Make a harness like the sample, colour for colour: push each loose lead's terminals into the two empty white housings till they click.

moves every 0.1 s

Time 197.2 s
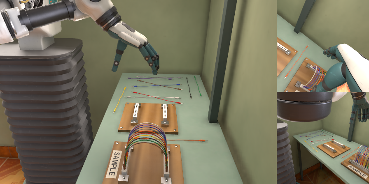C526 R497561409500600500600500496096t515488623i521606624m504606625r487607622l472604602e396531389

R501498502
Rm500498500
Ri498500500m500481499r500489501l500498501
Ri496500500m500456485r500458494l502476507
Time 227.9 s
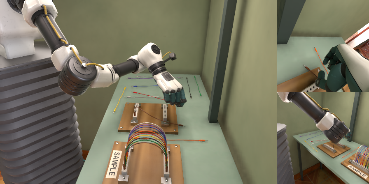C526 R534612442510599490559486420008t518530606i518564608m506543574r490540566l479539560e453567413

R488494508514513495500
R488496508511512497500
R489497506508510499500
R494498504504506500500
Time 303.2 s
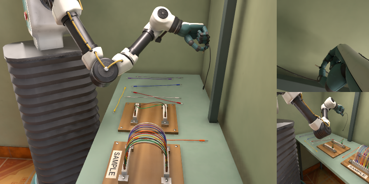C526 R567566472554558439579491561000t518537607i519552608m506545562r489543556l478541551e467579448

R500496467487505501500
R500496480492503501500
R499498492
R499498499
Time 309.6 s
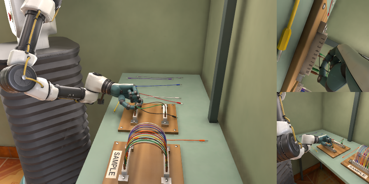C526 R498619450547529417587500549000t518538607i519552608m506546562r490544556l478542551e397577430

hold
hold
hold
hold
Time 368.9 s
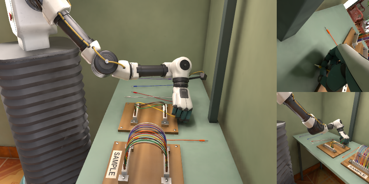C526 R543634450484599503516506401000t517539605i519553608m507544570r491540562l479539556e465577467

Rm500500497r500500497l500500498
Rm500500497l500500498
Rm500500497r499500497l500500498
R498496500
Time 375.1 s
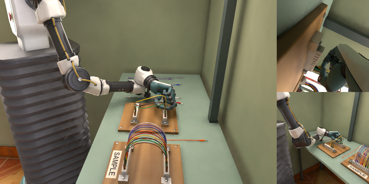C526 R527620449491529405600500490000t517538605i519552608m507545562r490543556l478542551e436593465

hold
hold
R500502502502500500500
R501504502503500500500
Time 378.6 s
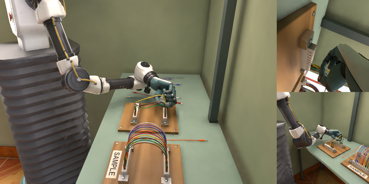C526 R527617449491536407600500491000t517539608i519551609m506544574r490540566l479539560e436592462

R500500500t501507495i502494495r500500499l500500499
R499502501t502516489i503485489m500500497r500500497l500500498
R499504500t503524481i504479481l500500497
R498507500t503525480i503478480m500500497r500500497
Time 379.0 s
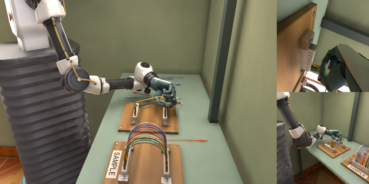C526 R527618449492535407600499491000t518541606i520550607m506544571r490540564l479539557e436592462

R498509499m500500497r500500497l501501497
R498510499t504524482m500500497r500500497
R498511499501500501500m500500497r500500497l501501498
R498509500m500500497r500500497l500500498
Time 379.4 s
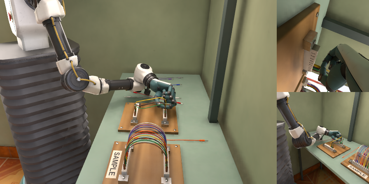C526 R527619449492536407600499491000t517541606i519550607m506544568r490540560l479540554e436593463

Rm500500497l500500498
Rm500500497r500501498l500500498
Rm500500497r500501498l500501498
Rm500501498
Rr500501499
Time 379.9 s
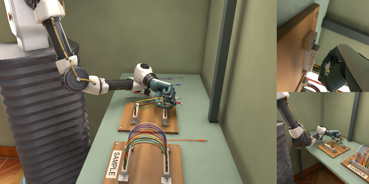C526 R527619449492536407600498491000t517541606i519550607m506544564r490540557l479541552e436592462

R499506500t503520485i504483485m500500501r500501501l500500501
R499502500t501507494i501496494m500500504r500499502
R500498500t501494499i499510499m500499509r500499505l500499504
R500495502t500489501i498513501m500499505l501498507
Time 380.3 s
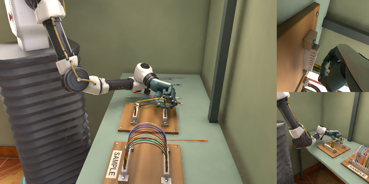C526 R527619449491537407600500491000t517539605i519555606m506544570r491540561l478540554e436592462

R501491508t501488502i498513502m500500502
R501488514t500493501i499506501m500500502r500500502
R502486519501499501500t500498500i500501500r500500502
R502485520503498502500t500501500m500500504l500500501
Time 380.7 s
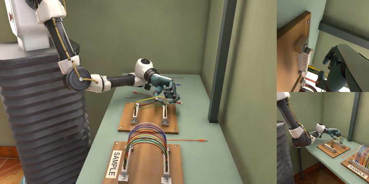C526 R528615454492537408600501492009t518529606i518564608m506543572r491540564l479539559e437593465

R504489515507497502500r500500502
R506495509510495503500
R507500505513493505500r499500502
R506504504515492506500
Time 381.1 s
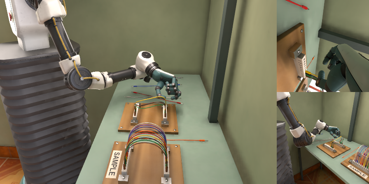C526 R531614458496551414600507500008t518530607i518564608m506543574r490540566l479539560e438592465

R505505506516490506500
R504505509515489506500
R503504512515489506500
R502503515515489506500
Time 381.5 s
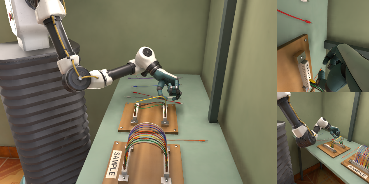C526 R533617462503568427598514517008t518531607i518564608m506543574r490540566l479539560e439590457

R500502518515488506500
R498503520515487506500
R496503522515487506500
R495504523514488507500
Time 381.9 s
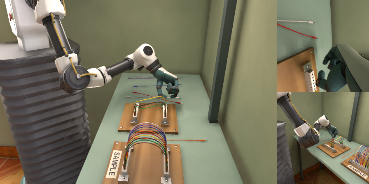C526 R532620471508582443591517538008t518531607i518564608m506543574r490540566l479539560e439586449

R493504525514488507500
R491504526515488508500
R488503526515489508500
R486501527514489508500
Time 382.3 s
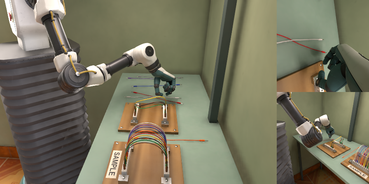C526 R528622482507592462582517555008t518531607i518564608m506543574r490540566l479539560e440583444

R484500529514488508500
R483499529515488508500
R480497529515489508500
R478495529515489508500
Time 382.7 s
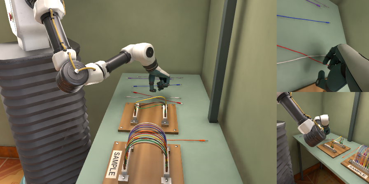C526 R520622495501598482569513571008t518531607i518564608m506544574r490540566l479539560e441579439

R476493529514489509500
R474492529514489509500
R473492528514490509500
R472493526513491509500
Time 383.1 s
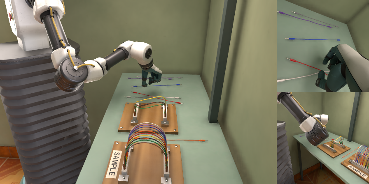C526 R509620507490599500556506582008t518531607i518564608m506544574r490540566l479539560e442576434

R475498522511492508500
R480505517509493507500
R486512511507496505500
R491515507504498503500
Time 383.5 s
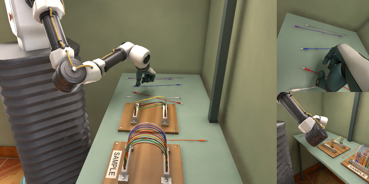C526 R502623513481598511549500587008t518531607i518564608m506544574r490540566l479539560e440577434

R495511504
R499504502
R500500501
hold
hold
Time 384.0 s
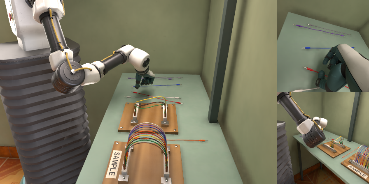C526 R501625514480597511549500587008t518531607i518564608m506544574r490540566l479539560e438579436

R495506503500498500500
R490514506500496500500
R487519508500495500500
R487518509500495500500
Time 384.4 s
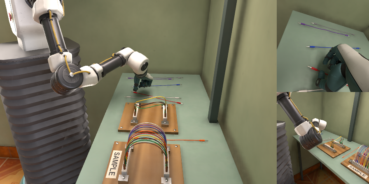C526 R498630515480597510545500589008t518531607i518564608m506544574r490540566l479539560e435583440

R490516507
R494513504500498500500
R497508502
R499505501
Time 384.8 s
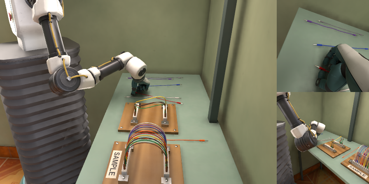C526 R495636517479597510542500591008t518530606i518564608m506544574r490540566l479539560e431587445

hold
hold
Rt499504501i500495501
hold
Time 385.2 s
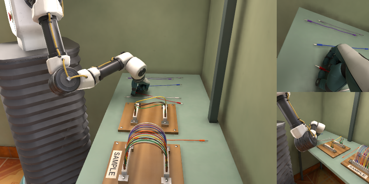C526 R495636517480597510542500591007t518531606i518563608m506543574r490540566l479539560e431587445

hold
Rt500503500i501495500
Ri501495500
Ri501495500
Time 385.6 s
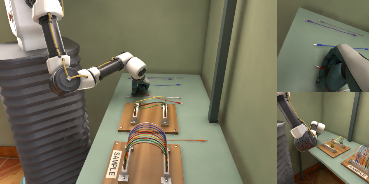C526 R495636517480597510542499591000t518535606i519557608m506544574r490540566l479539560e431587445

Rt499502500i500495500
Rt499502501i500496500
Rt500503501
Rt500502499i500497498
